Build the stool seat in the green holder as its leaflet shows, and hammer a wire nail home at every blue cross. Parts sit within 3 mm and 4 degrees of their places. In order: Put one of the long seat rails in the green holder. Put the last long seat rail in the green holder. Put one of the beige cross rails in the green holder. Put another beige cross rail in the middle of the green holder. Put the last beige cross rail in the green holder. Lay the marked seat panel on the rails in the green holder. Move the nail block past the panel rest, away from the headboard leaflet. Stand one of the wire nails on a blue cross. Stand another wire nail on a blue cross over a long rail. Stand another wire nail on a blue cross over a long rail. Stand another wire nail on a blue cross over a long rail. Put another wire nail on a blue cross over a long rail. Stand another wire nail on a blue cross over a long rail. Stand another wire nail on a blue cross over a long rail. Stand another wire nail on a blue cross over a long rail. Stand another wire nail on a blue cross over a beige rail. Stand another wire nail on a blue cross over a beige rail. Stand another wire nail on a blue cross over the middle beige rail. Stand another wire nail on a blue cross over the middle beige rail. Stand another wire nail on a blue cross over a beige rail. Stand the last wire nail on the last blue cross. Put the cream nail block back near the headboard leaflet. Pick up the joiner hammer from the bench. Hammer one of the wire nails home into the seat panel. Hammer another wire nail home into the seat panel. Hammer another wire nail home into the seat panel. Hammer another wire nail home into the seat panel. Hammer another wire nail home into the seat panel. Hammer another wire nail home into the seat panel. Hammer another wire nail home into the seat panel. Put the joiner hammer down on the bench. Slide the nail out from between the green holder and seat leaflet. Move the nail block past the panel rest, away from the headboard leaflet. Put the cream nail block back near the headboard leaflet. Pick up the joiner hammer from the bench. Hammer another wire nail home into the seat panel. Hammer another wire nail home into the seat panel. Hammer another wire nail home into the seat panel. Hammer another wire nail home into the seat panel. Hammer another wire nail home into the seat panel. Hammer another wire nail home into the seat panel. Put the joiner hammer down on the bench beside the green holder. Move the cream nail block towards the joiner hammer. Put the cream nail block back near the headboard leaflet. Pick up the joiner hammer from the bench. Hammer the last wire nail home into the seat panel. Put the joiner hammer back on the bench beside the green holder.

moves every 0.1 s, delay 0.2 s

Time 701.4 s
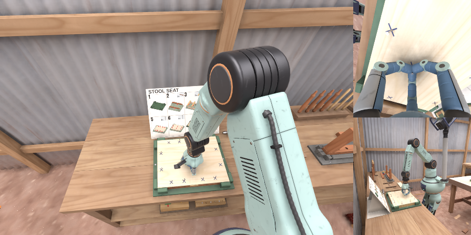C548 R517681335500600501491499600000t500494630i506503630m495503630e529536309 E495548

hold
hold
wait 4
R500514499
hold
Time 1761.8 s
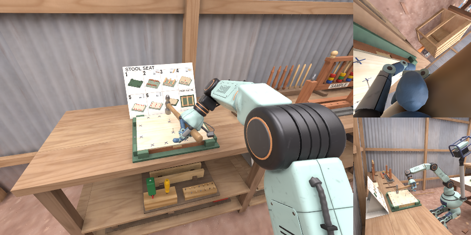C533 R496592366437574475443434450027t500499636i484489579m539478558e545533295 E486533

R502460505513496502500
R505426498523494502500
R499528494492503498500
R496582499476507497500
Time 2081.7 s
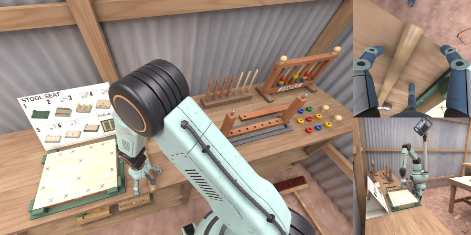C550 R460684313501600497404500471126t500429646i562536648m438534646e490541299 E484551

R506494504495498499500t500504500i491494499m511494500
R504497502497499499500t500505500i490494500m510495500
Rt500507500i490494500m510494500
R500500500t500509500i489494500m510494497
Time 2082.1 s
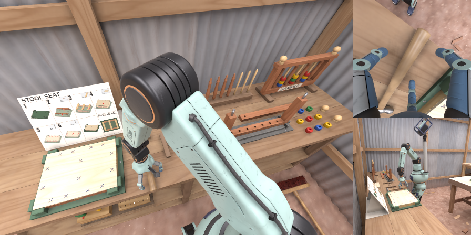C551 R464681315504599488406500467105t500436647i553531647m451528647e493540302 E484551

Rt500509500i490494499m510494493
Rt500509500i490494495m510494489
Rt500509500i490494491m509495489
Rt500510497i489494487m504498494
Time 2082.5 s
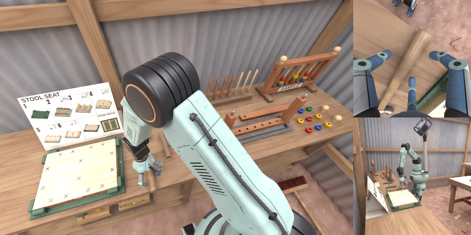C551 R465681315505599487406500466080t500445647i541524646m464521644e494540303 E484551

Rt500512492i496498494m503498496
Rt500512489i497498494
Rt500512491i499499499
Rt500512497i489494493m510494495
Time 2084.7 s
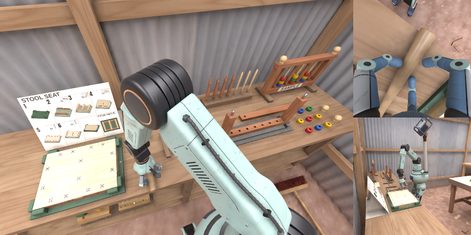C551 R465687315505599487406500467045t500469633i527515632m474515633e491545304 E484551

R500506500
R500506500
R500506500
R500506500
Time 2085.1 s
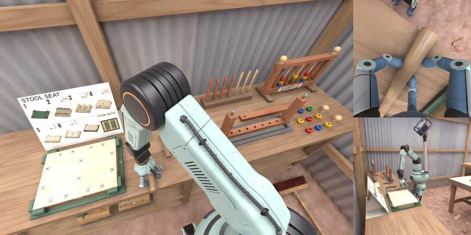C551 R465689315505599487406500467045t500469633i527515632m474515633e490547305 E484551

Rm498501501
R501504499m497501502
R500500500m497501503
Rm496501504
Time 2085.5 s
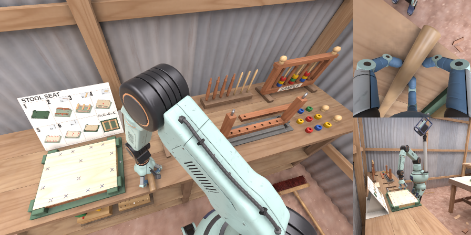C550 R464690315504599488406500467044t500469633i527515632m475515630e490548306 E484551

R500501500
Rm496501504
hold
Rm495502504
R501503499t500504500i496498500m502498502
R502505498499500499500m503498501
R502506498t500498500i490494500m510494501
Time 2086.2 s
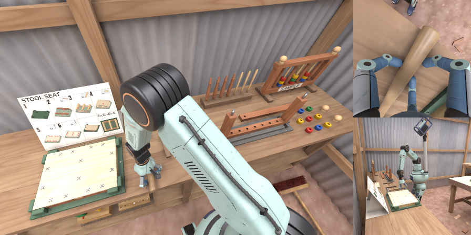C550 R464690315504599487406500466045t500469633i527515632m475515632e490547306 E484551

R502506498t500504498i496497498m503498499
Rt500513493i488492491m511493494
Rt500521489i482488484m516490488
Rt500522488i481486483m518487487
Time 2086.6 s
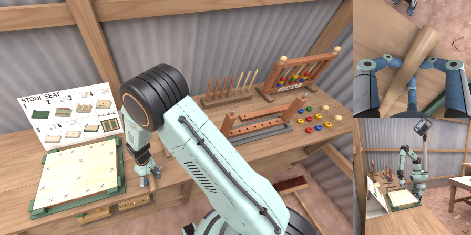C551 R465691315504599487406500466035t500470632i520513632m480512630e490548306 E484551

Rt500519490i484487487m516488488
Rt500509499i491495498m510494497
Rt500504504i494498502m506498501
Rt500502504i496499503m504499502
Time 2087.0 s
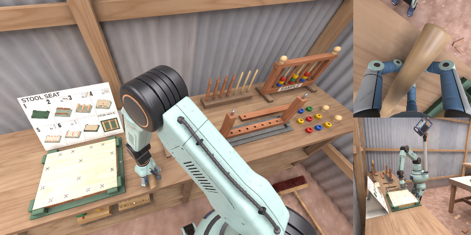C551 R465692314505599487406500466001t500490623i507503621m493503622e489549306 E484551

Rt500504501i495498500m505498499
Rt500507498i491496496m509496495
Rt500510495i489494492m512494491
Rt500512493i486492489m515493488
R501501499500500498500t500514491i482490484m518491484
R502499499501499494500t500515490i481489483m519490482
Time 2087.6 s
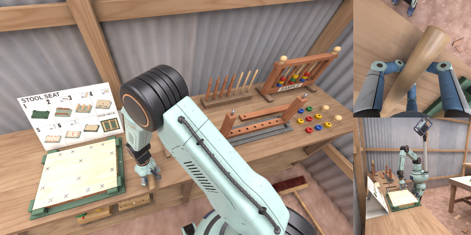C551 R465691315505599487406500467000t500492629i506503628m494503628e489548306 E484551

R502496499502498490500t500515489i481488481m520489481
R503493500503498486500t500515488i480488480
R504490501505498484500t500515489i481488481m520489481
R504489502505497482500t500512492i485490486m516491486
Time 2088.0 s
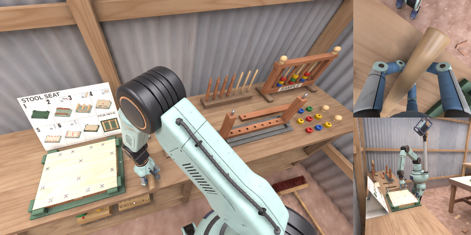C551 R466690314512599489406508465000t500494630i505504629m494503630e488548304 E484551

R503489502505497482500t500502503i499498503m502499503
R502490502504497482500
R502491502503496481500t500501499i498498499m503499499
R503492502503496481500t500512490i485491487m515491486
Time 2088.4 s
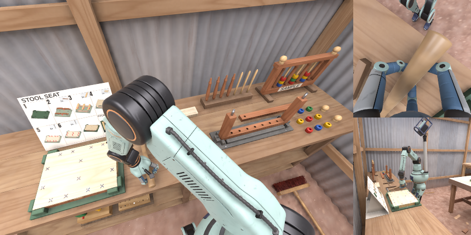C551 R468686315537593496413533464000t500494631i505504631m494503631e482551299 E484551

R503492502503496482500t500519483i477486476m523486475
R502492501503496482500t500521482i476485474m525486473
R501493502503496482500
R501494502503496482500
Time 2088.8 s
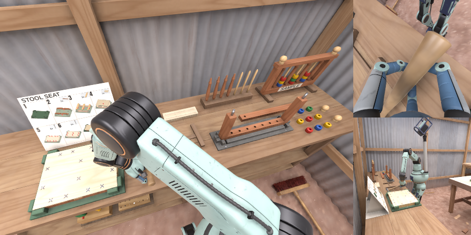C551 R470681316561579503428557461000t500494632i505504632m494503632e476558296 E484551

R501494502503496482500
R501494502503495483500
R501495501503496486500
R501496501503497489500
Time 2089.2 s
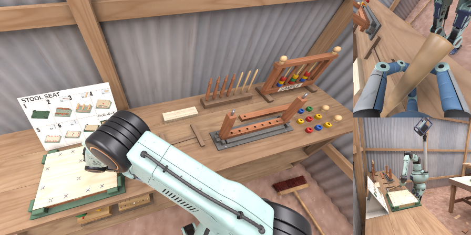C551 R471678318579560511448576461000t500495632i505504632m494503632e470570293 E484551

R501498501502498493500
R500500500501499497500
R500500500
hold
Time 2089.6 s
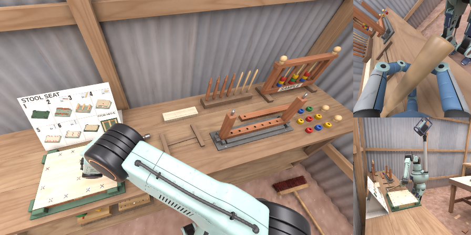C551 R472676318587545517463585462000t500495632i505504632m494503632e466577292 E484551

hold
hold
hold
R501500500
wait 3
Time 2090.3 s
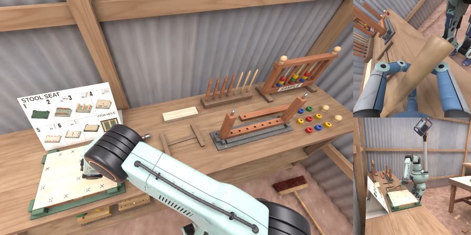C551 R472676318588545517464585462000t500495632i505504632m494503632e466578291 E484551

Rt500519487i480487481m521488481
Rt500525489i482489491m519489491
Rt500534495i489495509m510493509
Rt500536496i504504519m495501519
Rt500532491i507504515m492501515
Rt500531483i508501508m492498507
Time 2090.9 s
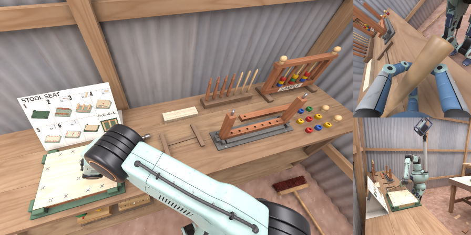C551 R472676318588545517464585462001t500502644i506510644m493510645e466577291 E484551

R500501500i500495502m500495501
Rt500524486i487488497m512488496
Rt500516491i456459470m546463467
Rt500509489i445448414m555456405
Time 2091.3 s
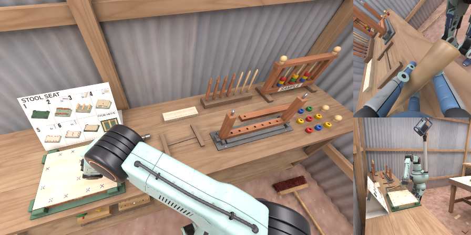C551 R472676318588544517464585462031t500504650i518531656m480524656e466578291 E484551

R500500500499500500500t500501488i478467376m518477371
Rt500503486i501486375m504497372
Rt500517482i515495385
R500499500t500506491i529512419m468523439
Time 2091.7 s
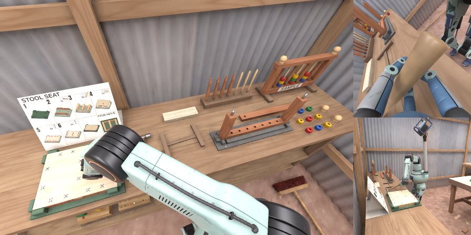C551 R472676318588544517465585462014t500483654i485506638m498489641e466578291 E484551

Rt500502495i524515432m459528445
Rt500499499i527519437m454527461
Ri532522436m453528459
Ri537525436m450528458
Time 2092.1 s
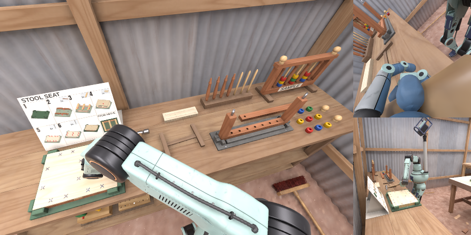C551 R472676318588544516465585460028t500500636i478485585m533480559e466578292 E484551

Ri540526438m448529459
Rm450527457
Ri539526437m450528458
Rm448527460
Rm450527458
Rm449526459
Rm448526460
Ri538526436m450526459
Rm447527460
hold
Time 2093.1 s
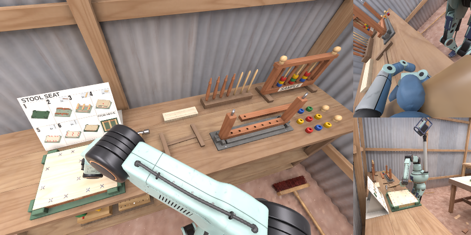C551 R472676318588544516465585459028t500499636i478486585m533480559e466578292 E484551

Rm447526460
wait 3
Rm446525461
hold
hold
Rm446524461
hold
hold
Rm445523461
Ri537526436
hold
hold
Ri537527436
hold
hold
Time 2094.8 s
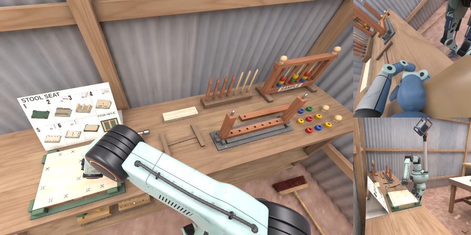C551 R472676318588544516465585459028t500499636i478486585m534480559e466578292 E484551

hold
hold
hold
hold
hold
hold
hold
hold
hold
Ri536528436
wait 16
R499498500
hold
hold
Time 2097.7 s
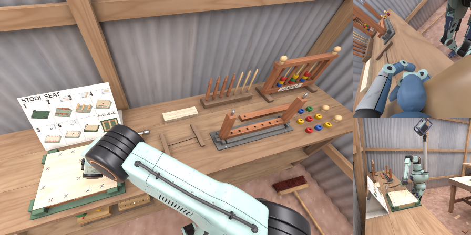C551 R472676318588544516465585459028t500499636i478486585m534480559e466578292 E484551

R500499500
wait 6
R499498500i536529436
hold
R499498500
hold
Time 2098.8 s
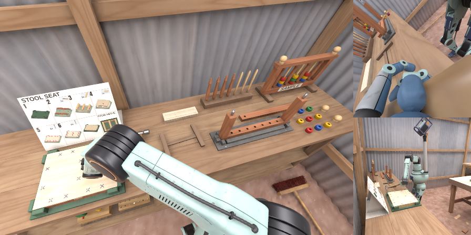C551 R472675318588544516465585460028t500499636i478485585m534480559e466578292 E484551

hold
R500489500
R500477500
R500470500
R499467499
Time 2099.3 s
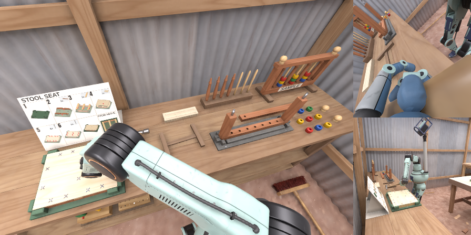C551 R472672318588544516465585459028t500499636i478485585m534480559e467576291 E484551

R499470499
R500476500
R500487500
hold
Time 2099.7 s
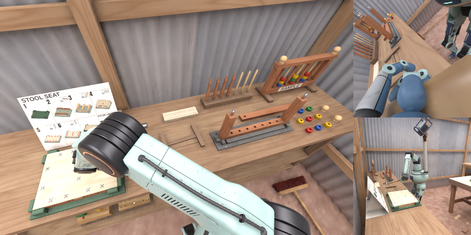C551 R472659318588544516465584459028t500499636i478485585m534480559e469566290 E484551

Ri536529436
hold
R500499500504500502500
hold
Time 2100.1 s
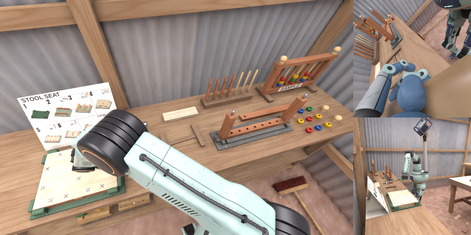C551 R472657318588544516465585459028t500499636i478485585m534480559e470563290 E484551

hold
Rm445524461
R500499500503500502500
hold
hold
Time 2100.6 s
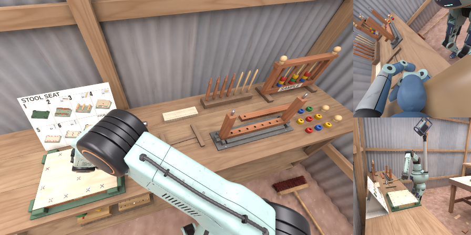C551 R472657318588544517465585461028t500499636i478485585m534480559e470563290 E484551

R499499500503500501500
R500498501
R501496502503501503500
R503493504502503505500i536528436
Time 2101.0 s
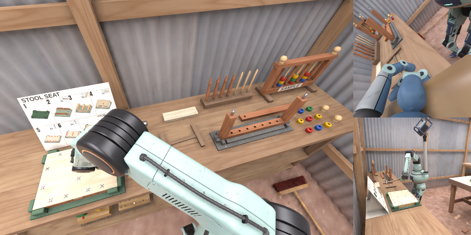C551 R472657318588545517464585461028t500499636i478485585m534480559e470563290 E484551

R504490506501504507500
R505487507501504509500
R506484508501504511500
R507482509501503513500
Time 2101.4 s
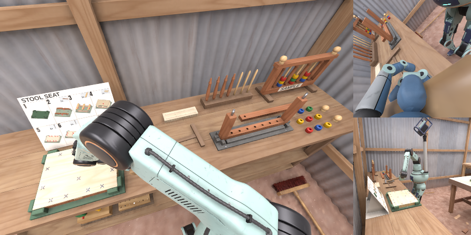C551 R474654320585551512457582462028t500499636i478485585m534480559e473559291 E484551

R507480510500502514500
R506478511500500516500
R506477512499498519500
R506476512499495521500
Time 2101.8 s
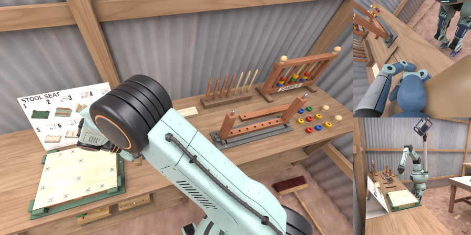C551 R476648323577563508444573461028t500499636i478485585m534480559e482545293 E484551

R507475512498492522500
R506473512497489524500
R506472513495487525500
R506471513493485525500
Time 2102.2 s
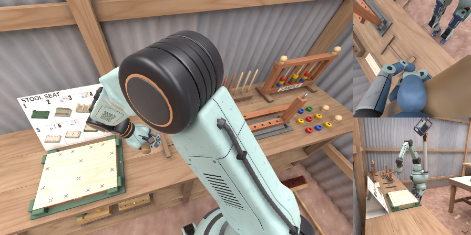C551 R478638329551586507427547450028t500499636i478485585m534480558e499528291 E484551

R506473513493484523500
R505475512493485521500
R504476511493487519500
R505476511493487517500
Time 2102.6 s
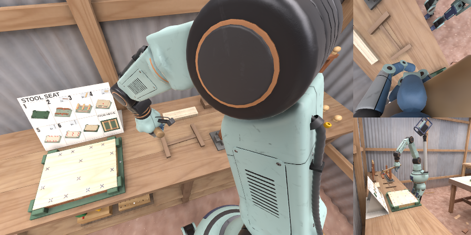C551 R480627335518598502431514429028t500499636i479486585m534480558e519515286 E484551

R505475512492486516500
R506473513490486516500
R507470514488485517500m445525461
R508466515487485516500
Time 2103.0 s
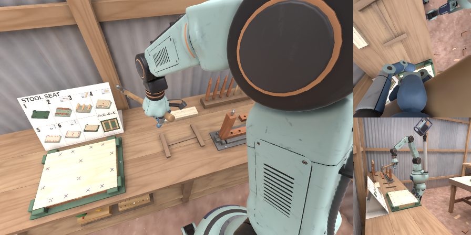C551 R481618339498599490444490418028t500499636i479486585m534480558e528511286 E484551

R509464515488487515500
R509465514489489513500
R509467512490490510500
R509470510491492508500
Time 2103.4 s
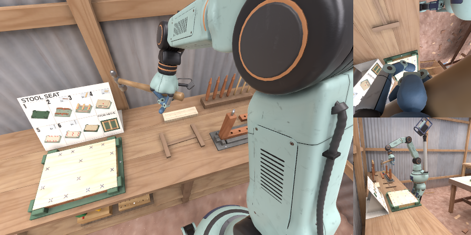C551 R485602345481592465470461413028t500499636i479486584m534480558e531513292 E484551

R508474509493494507500
R507478507495496506500
R506482505497497505500
R504487503498498504500
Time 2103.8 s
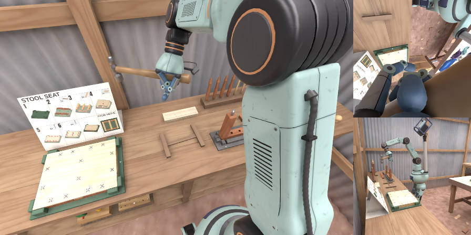C551 R488589349478584451483447417028t500499636i479486584m534480558e532518300 E484551

R502493502499499503500
hold
hold
hold
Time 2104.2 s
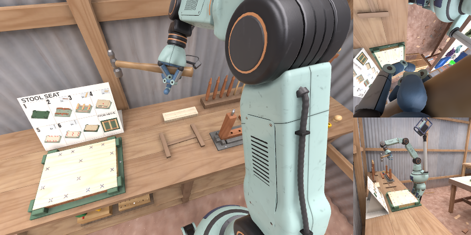C551 R490585350477581446487443419028t500499636i479486584m534480558e532519303 E484551

hold
Rm446526461
hold
R500499500
hold
R501499500
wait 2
B494503500
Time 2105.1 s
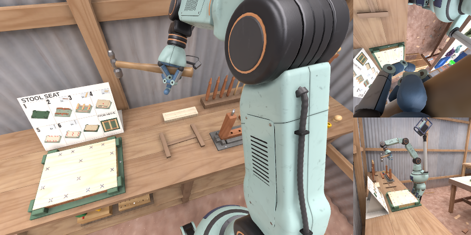C551 R490585350477581446486443419028t500499636i479485584m534480558e532519303 E484551

Ri536527436 B485509500
B474516500
B463523500
B455528500
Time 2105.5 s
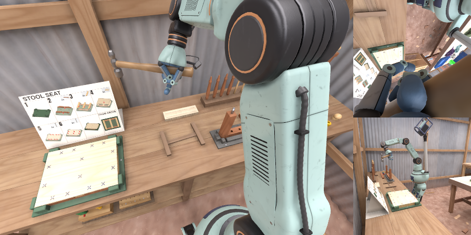C551 R490586350477581446486442420028t500499636i479486584m534480558e532520303 E484551

R499498497 B450530500
B448531500
R501499501501500503500 B447532500
B448532500
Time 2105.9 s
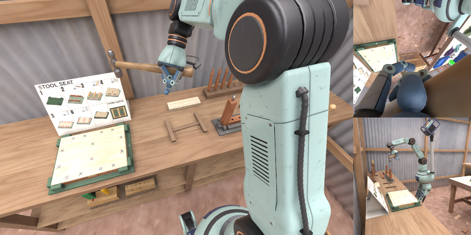C551 R490585350477581446486442419028t500499636i479486584m534480558e533519306 E484551

B451530500
B458526500
B466521500
R501499503 B475515500
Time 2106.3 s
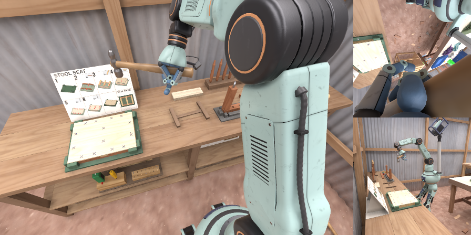C550 R490585350477581446487442420028t500499636i479486584m534480558e533520304 E484551

B486509500
hold
hold
hold
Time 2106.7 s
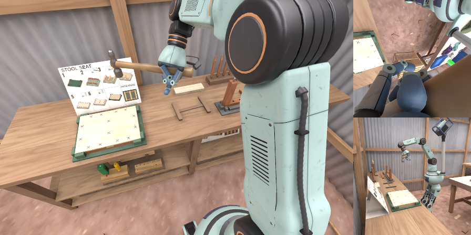C550 R490585350477581446487442419028t500499636i479486584m534480558e533519304 E484551

hold
hold
hold
hold
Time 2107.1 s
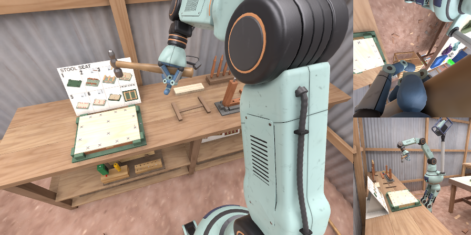C551 R490585350477581446487442420028t500499636i479486584m534480558e532520303 E484551

hold
R500501500
R500505499e500507500
R501510499501500502500e500514500
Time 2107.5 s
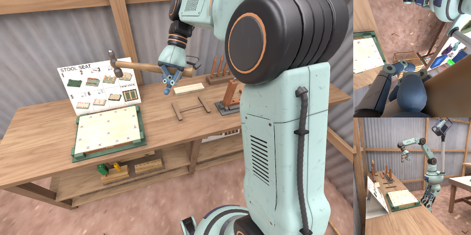C551 R490585350477581446487442420028t500499636i479486584m534480558e532520303 E484551

R501514498e500521499
R501515498e501523498
R500519500e501527498
R500522501e501528499
